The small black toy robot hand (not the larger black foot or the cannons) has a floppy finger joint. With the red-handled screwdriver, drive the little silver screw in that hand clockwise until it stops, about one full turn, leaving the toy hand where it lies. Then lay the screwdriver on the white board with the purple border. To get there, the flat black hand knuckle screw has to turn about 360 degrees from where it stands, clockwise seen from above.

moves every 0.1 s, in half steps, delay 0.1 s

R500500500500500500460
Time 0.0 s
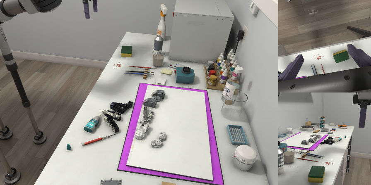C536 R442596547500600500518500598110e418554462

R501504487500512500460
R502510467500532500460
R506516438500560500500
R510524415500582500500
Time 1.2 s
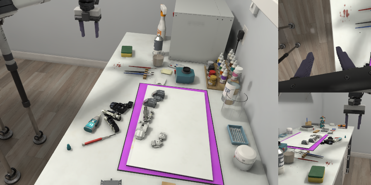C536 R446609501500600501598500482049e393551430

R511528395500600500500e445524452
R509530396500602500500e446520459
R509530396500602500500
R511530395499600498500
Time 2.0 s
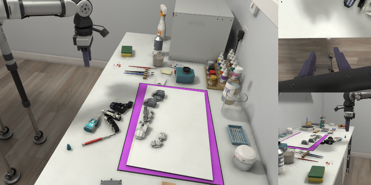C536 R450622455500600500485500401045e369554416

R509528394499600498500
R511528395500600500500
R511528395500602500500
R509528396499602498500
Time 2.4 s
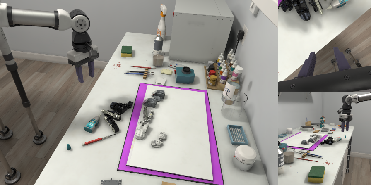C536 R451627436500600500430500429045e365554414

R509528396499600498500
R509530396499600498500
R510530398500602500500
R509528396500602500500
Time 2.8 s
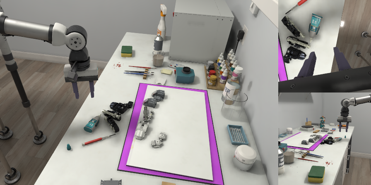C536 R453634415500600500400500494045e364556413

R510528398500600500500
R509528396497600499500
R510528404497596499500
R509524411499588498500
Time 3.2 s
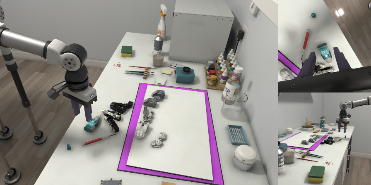C536 R455640393500600500421500561045e368560413

R508520431500570500500
R506516448500550500500
R504508471498528501500
R501504487497512499500
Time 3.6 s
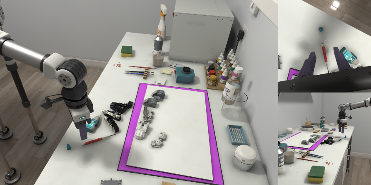C536 R456644380499600501456499590045e374566414

hold
hold
R501502502500500500473
R506514504
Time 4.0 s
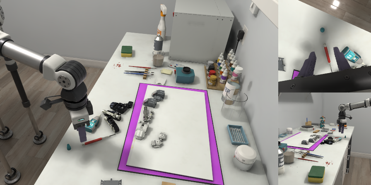C536 R456644379500600500459500591045e375566414

R511530506500498500500
R511544506
R508548503
R503542503
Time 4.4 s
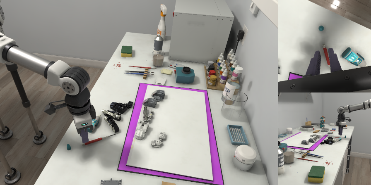C536 R458650380500600500458500591017e377570415

R503532501
R500518500
hold
hold
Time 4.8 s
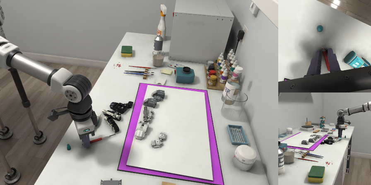C536 R458656381500600500458500591018e378573415

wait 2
R500504500
R500508500
R500512500
R500512500
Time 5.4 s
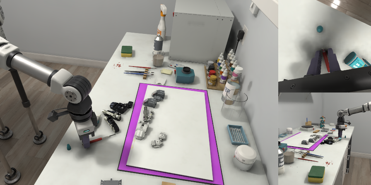C536 R458657381500600500458500591018e378574415

R500500500
hold
hold
hold
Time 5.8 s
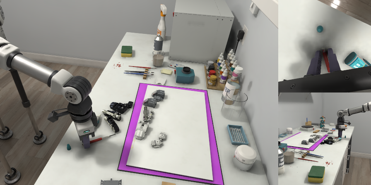C536 R458657381500600500458500591018e378574415

hold
hold
hold
R500500500500500500482
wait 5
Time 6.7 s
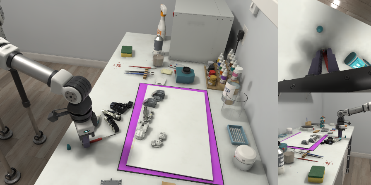C536 R458657381500600500458500591009e378574415

hold
hold
R498476494492496514500
R496454489485490529500
R499440487480484538500
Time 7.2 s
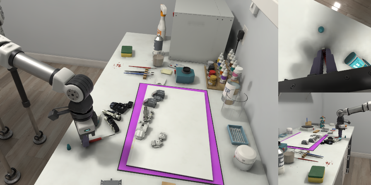C536 R458654380494600497456500590008e380573416

R502444484477482541500
R509448484473478542500
R513452484471476541500
R517456487468472540500
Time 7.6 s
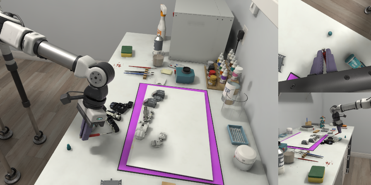C536 R458643376468592478444500583008e395571426

R518460491468470538500
R522464496465468537500e544518543
R525468497462466536500e526518529
R527474503461464532500
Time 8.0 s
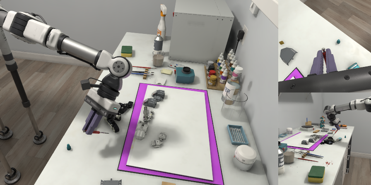C536 R463635374453570447425500566008e408575438

R527476509460464530500e505496509
R523478515457464527500e498488501
R522484517457462523500e492490490
R519488521458462518500e489486489
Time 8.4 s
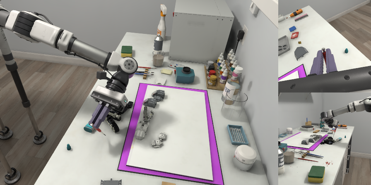C536 R468631376458545421412500547008e409574439

R513492523465468514500
R506496517478480509500
hold
hold
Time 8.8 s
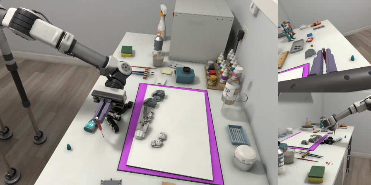C536 R470629380472524407404500529008e407571438

hold
R500502500
R500506500
R500510500
R500510500
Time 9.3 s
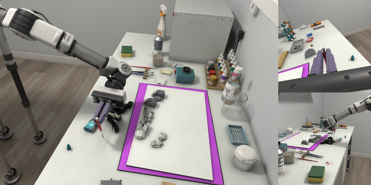C536 R470630380472524407404500529008e408571438

R501506504502500499500
R504504509506500498500
R506506517514500497500
R506508521523500493500
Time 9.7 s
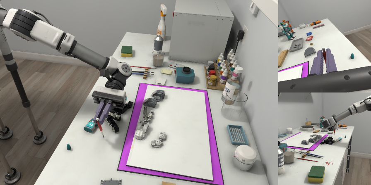C536 R470631381472526408404500529008e408572438

R506510521533500492500
R505514519541498489500
R506518517543498488500
R506520515545500489500
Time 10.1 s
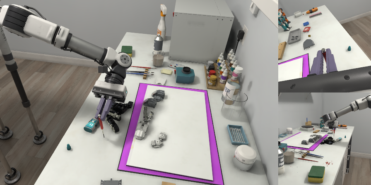C536 R471631384475547415404501529009e404568435

R505522513545500489500
R502522510546500487500
R501522508546498487500
R502520506547498488500
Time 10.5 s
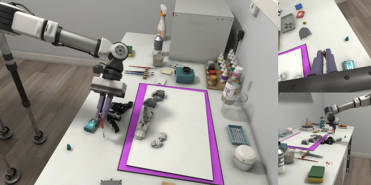C536 R472631386479570432405501530009e399565430

R502520506545498489500
R502520506545500489500
R500518506544500487500
R500518506544500487500
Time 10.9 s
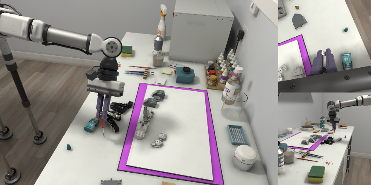C536 R472632387486588454404500529009e393565425

R500518506544500487500
R500516506545500489500
R501514508543500490500
R500514506537498490500
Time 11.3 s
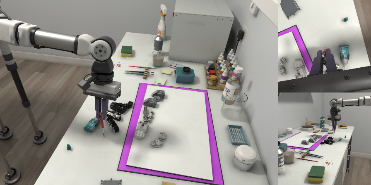C536 R472632388495598481404500530009e389568422

R500512504529500493500
R500512504522500496500
hold
R500510504506500500500
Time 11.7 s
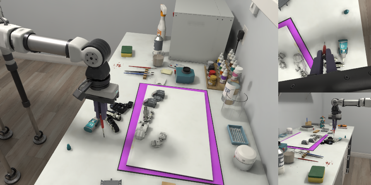C536 R473632388500600498404501529008e388572421

hold
hold
R500512506
R503512514
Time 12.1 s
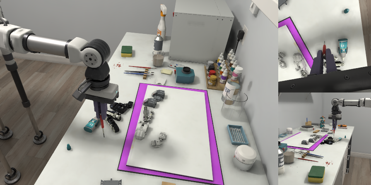C536 R473632388500600498404501530008e388572421

R503514514
R502514510
hold
hold
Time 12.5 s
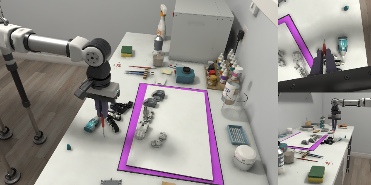C536 R473632390500600498404501529008e388572421

hold
R500500500
R500496500
R500486500
R498476501
R498478501
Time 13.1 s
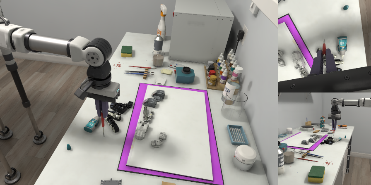C536 R473631390500600500404500529008e388571421

hold
hold
hold
R501490502
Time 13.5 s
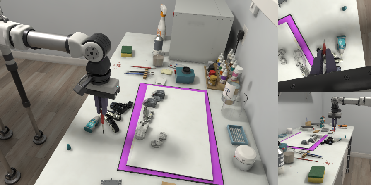C536 R473628390500600500404500530008e388570421

R503480503500494500500
R505468509500466500500
R506466517500436500500
R511472528500414500500
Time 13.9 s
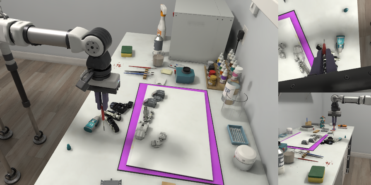C536 R474623392500600499401500514008e389568422

R515484535500402500500
R519492540500398500500
R521496539500398500500
R521498539500398500500
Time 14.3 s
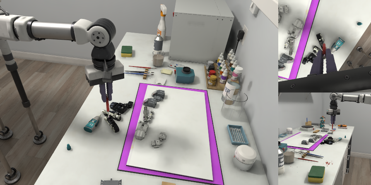C536 R478620400500600500420500441008e390567423

R521500539500398500500
R521502539500398500500
R521500539500398500500
R523500538500396500500
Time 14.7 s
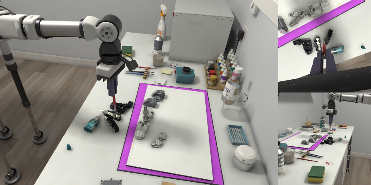C536 R482620407501600500471500404008e393567425

R523500538500396500500
R524502540500398500500
R524502540500398500500
R526500539500398500500
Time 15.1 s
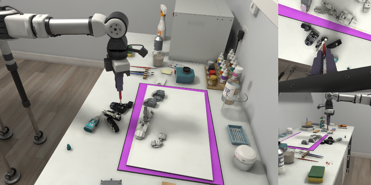C536 R486620415501600500542500409008e397568428

R526500539498398501500
R526500539498398501500
R527502541500398500500
R527502541500408500500
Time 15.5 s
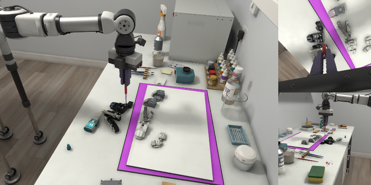C536 R492620423500600500592500461008e402569432

R524506540500422500500
R519512533500454500500
R514520525500482500500
R509522514
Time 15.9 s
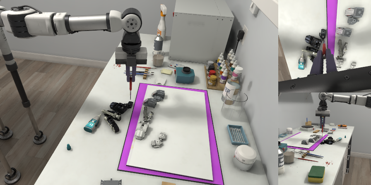C536 R496622430500600500600500505008e407570437

R505518507
R501510502
hold
hold
